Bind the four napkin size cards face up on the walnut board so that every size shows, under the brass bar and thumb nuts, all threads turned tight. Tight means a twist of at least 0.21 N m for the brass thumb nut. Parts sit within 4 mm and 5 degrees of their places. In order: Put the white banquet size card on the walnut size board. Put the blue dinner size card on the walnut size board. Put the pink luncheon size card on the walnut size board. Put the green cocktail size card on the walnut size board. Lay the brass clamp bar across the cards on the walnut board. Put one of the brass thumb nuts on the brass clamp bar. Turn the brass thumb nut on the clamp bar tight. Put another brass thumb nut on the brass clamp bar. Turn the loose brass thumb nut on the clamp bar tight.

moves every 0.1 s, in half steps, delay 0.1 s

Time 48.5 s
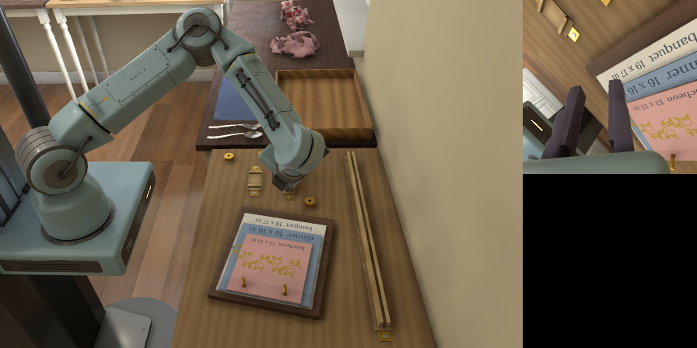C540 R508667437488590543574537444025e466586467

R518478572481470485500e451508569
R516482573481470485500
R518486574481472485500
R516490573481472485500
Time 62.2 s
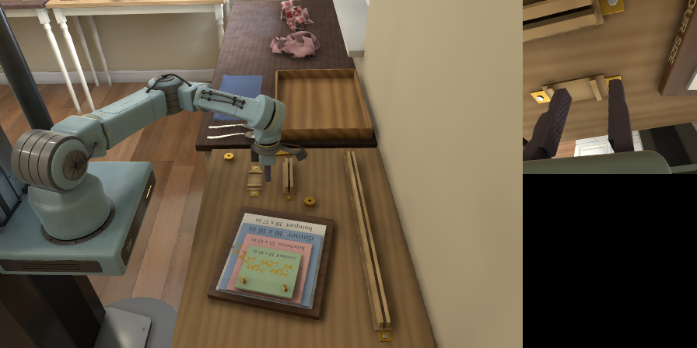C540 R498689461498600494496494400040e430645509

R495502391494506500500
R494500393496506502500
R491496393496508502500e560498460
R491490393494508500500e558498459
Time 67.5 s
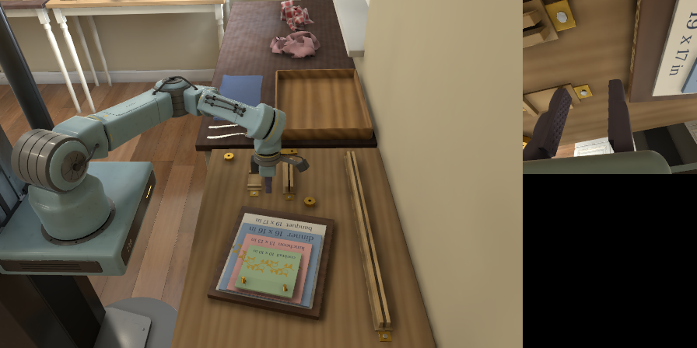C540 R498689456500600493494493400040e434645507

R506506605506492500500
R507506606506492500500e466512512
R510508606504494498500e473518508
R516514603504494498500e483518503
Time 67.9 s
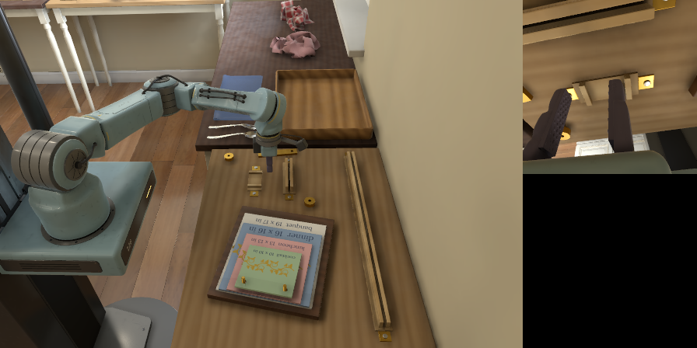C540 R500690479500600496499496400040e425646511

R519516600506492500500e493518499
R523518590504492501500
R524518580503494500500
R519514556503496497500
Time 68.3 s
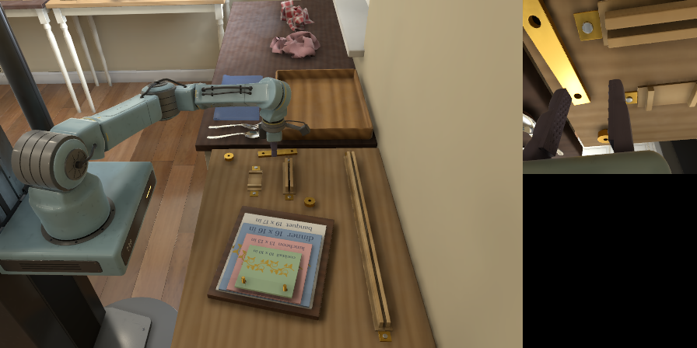C540 R504694500499600499504499400040e423650511

R511508532
R506504514
R504500504
hold
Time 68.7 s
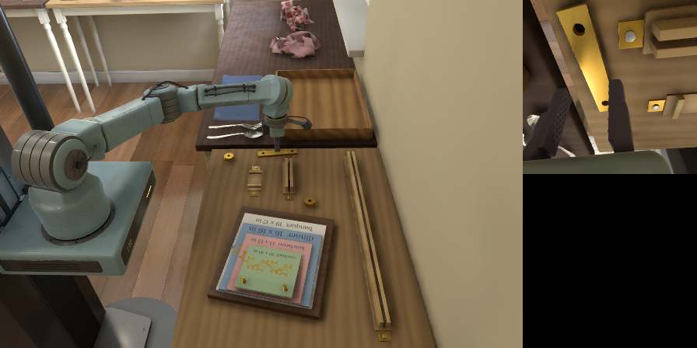C540 R506695506500600500506500400040e424652510

hold
hold
R495498487
R491494472500502500500
R483486448499504501500
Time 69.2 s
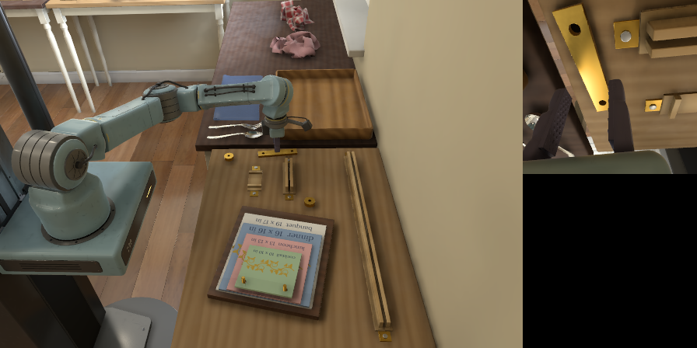C540 R506695504501600500505500400040e424651510

R478482427497506503500e492488506
R476482409496506502500
R479482400496508502500
R481484394496508502500
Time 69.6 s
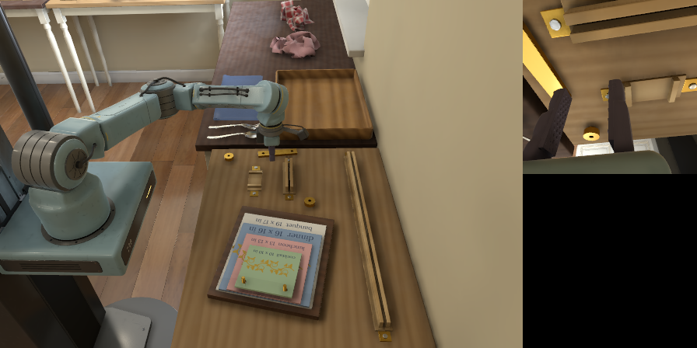C540 R501691488500600498501498400040e423649511

R487490391496508502500e528488491
R491494390494508503500e535494486
R495496388493506502500e543498480
R498500391494506500500
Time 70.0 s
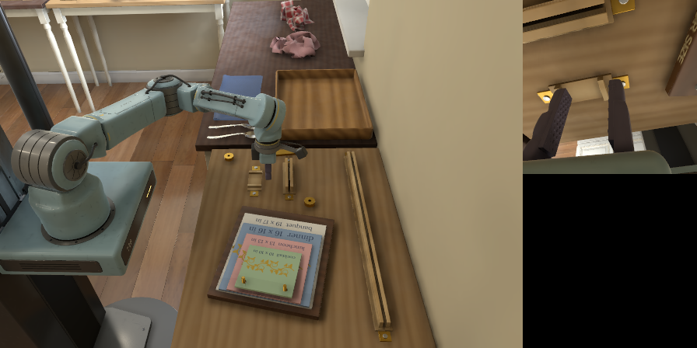C540 R498689464499600495495495400040e428645510

R497502390496508502500
R495502391496508502500
R492498391494506500500
R491494393494506500500e557502460
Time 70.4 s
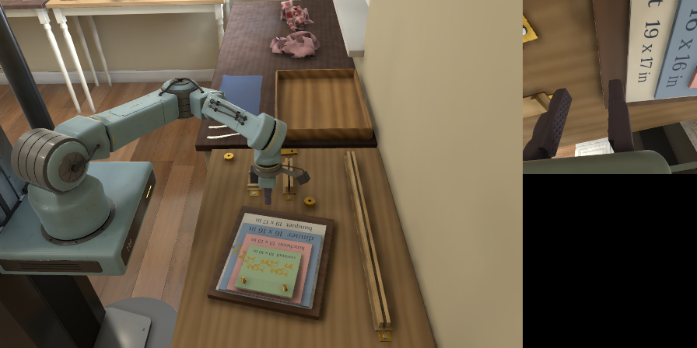C540 R497689440498600492490492401040e440644503

R491490393496508502500
R490486394496508502500
R490482394496506502500
R491480396496506502500
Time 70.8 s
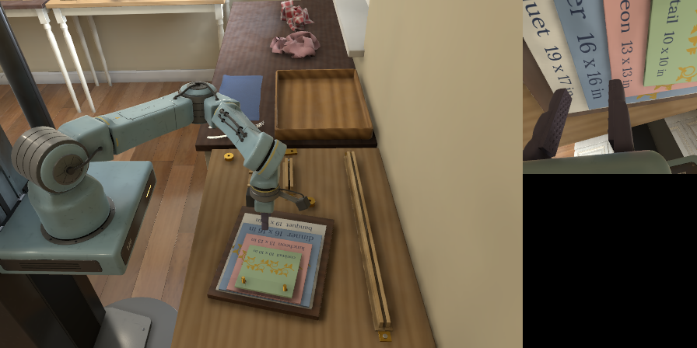C540 R495687416497599489485488402040e453642494

R491482393494506500500e563490433
R491484393496506499500e560494430
R491486393496506499500e558494423
R490494394494506500500e553498421
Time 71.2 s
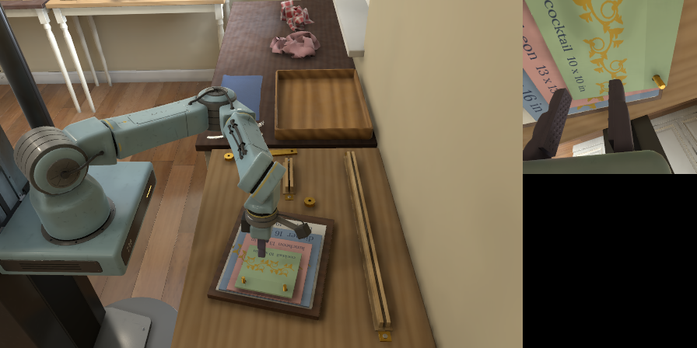C540 R493683393496599486481486403040e467639479

R488502393494508500500e548508416
R488508398494506500500e541516418
R490514408494504500500e532520428
R491518434e521524443
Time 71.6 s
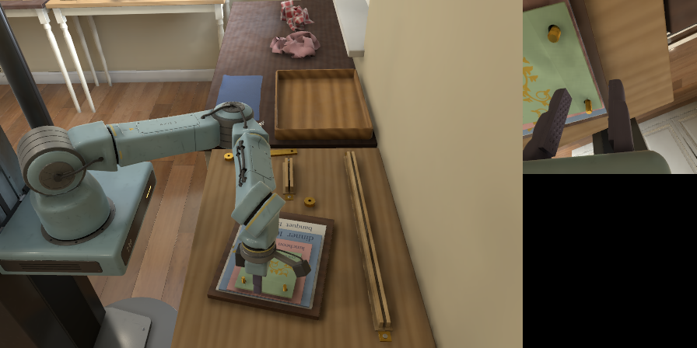C540 R491684370495598483476482405040e478640461

R493522461497502500500e510522463
R497522483
R501520496
R501512501
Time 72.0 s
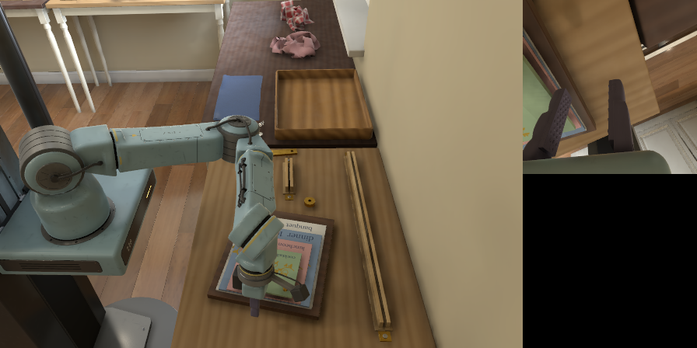C540 R490688362495598481475480405040e481644453

hold
hold
R500500500
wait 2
R500502503
R499502507
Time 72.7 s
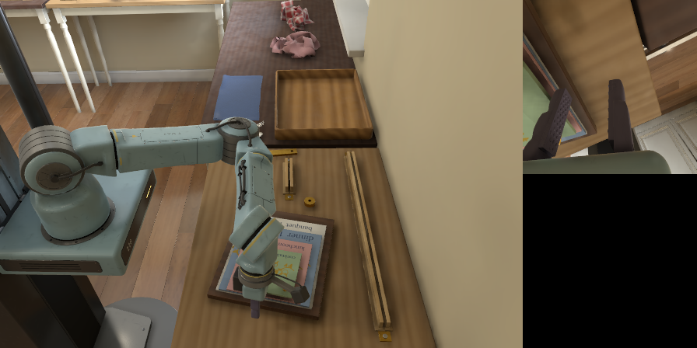C540 R490689363495598481475480405040e481646453

R499502507
R502500504
R501500501
R500500503
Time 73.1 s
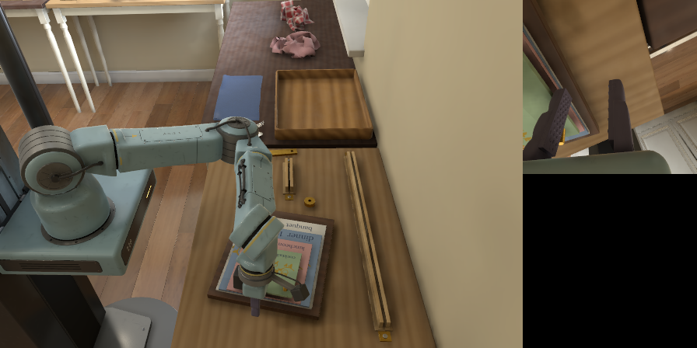C540 R490690364495598481475480405040e480646454

R500500503
hold
hold
R498492496
R497484492
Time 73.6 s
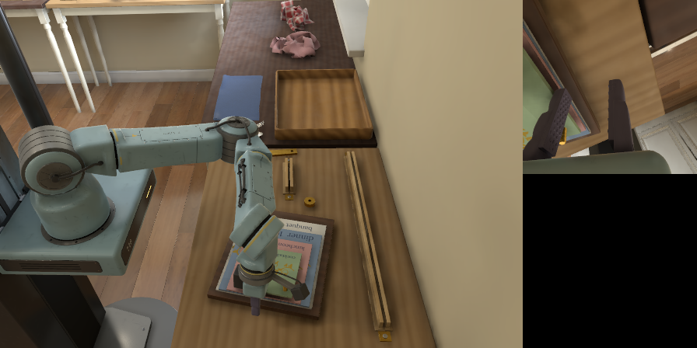C540 R490690364495598481475480405040e480646454

R500474508501500499500
R504470534503498500500
R509480569503496500500
R513498594504496498500e463502578
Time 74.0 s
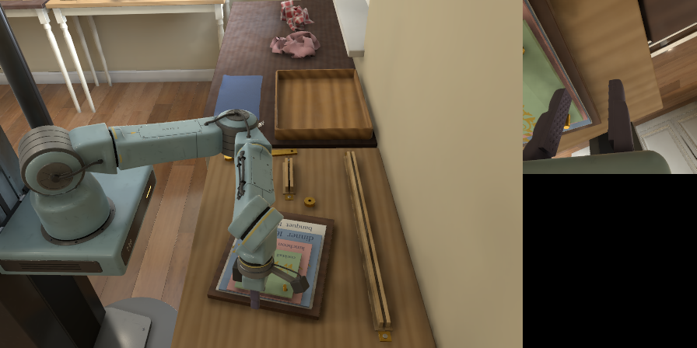C540 R490685367496598482475481405040e480641457

R512504607504494498500
R510504606504494498500
R509504604506494500500
R510504603506494500500e444504574
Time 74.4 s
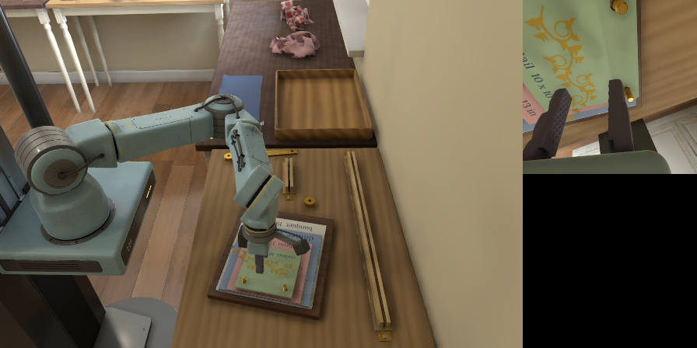C540 R492684389497599485479484403040e470641475

R512504604506494500500
R510506606504492501500
R510508606504492498500
R510508606504494498500
